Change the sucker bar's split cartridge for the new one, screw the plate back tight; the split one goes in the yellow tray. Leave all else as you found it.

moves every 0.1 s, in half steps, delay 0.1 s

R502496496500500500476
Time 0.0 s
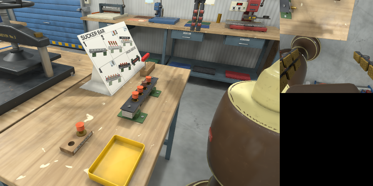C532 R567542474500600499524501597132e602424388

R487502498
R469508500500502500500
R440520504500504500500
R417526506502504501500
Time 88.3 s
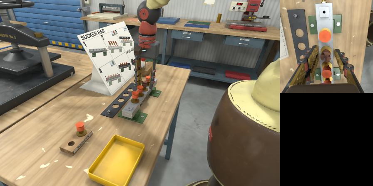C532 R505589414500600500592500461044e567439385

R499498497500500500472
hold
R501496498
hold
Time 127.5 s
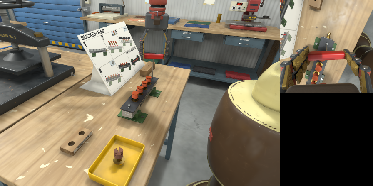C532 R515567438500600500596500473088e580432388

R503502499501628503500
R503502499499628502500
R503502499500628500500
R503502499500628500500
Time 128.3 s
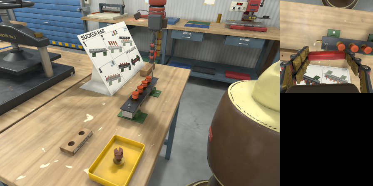C532 R515567438501600500460500408088e580432388

R504482497500438500500
R504488497502396501500
R502496496503378499500
R501498498501374498500
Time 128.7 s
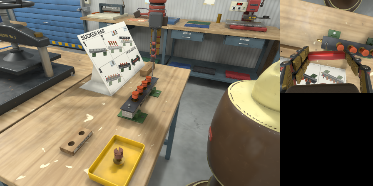C532 R515565438500600501506501400088e581432387

R501496498501374498500
R503496499500374500500
R504496497500374500500
R504496497500372500500
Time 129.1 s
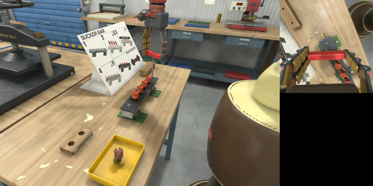C532 R515565438500600501581500442088e581432387

R503496499500372500500
R503496499500372500500
R503498499501374498500
R503496499503374499500
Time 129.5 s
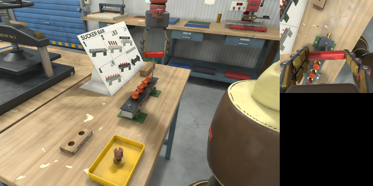C532 R516565437499600500596501527088e581432387

R503496499502372501500
R503496499500372500500
R503498499500372500500
R502498501503372499500
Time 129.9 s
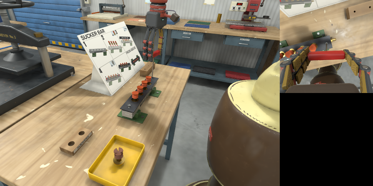C532 R516565437500600499539501592088e581432387

R502498501503374499500
R503498499503374499500
R501498498500372500500
R501498498500372500500
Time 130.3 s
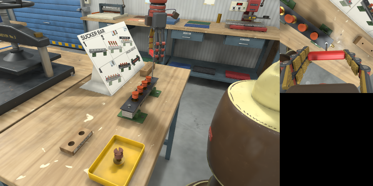C532 R516565438500600500452500588088e581432387

R500498500500372500500
R503498499500380500500
R503498499500422500500
hold
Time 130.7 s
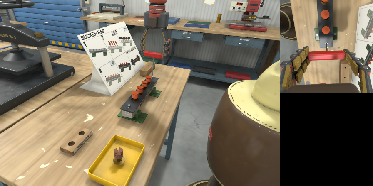C532 R516566438500600499402500522088e581432388

R501498498502496501500
hold
R502496496500498500500
hold
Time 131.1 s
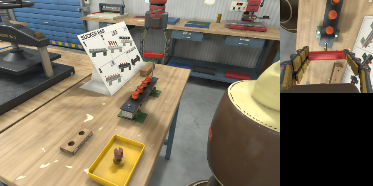C532 R515566438500600500401500516088e581432387

R503496499
hold
R503498499500482500500
R501498498500450500500
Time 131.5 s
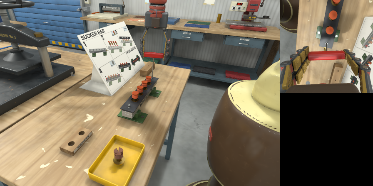C532 R516566438500600499401500515088e581432388

R501498498500442500500
R501498498500466500500
R503502499
R503506499
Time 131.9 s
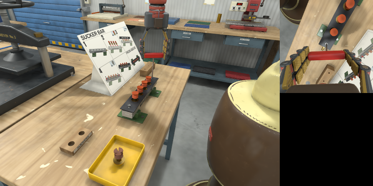C532 R515566438501600499401500486088e580432388

R503506499502500501500
hold
hold
R501502498
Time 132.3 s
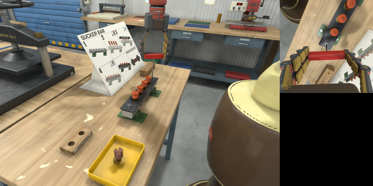C532 R516567438500600500401500485088e580432388

hold
R503502499500508500500
R503502499500550500500
R503502499500596500500
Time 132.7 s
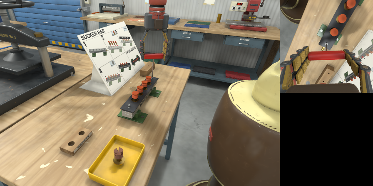C532 R515567438500600500401500490088e580433388

R503502499500622500500
R504502497499628502500
R504502497499628502500
R503502499499628502500
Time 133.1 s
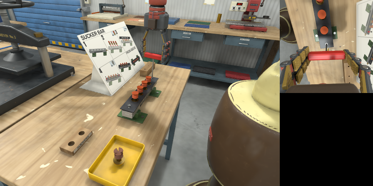C532 R516567438500600500426500567088e580432388

R503502499497628501500
R503502499497628501500
R503502499499628502500
R504502497500628500500
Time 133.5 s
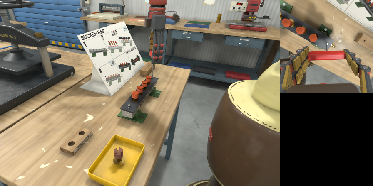C532 R516567438500600499505501600088e580432388

R501502498500628500500
R501502498500628500500
R503502499499630502500
R503502499501630503500
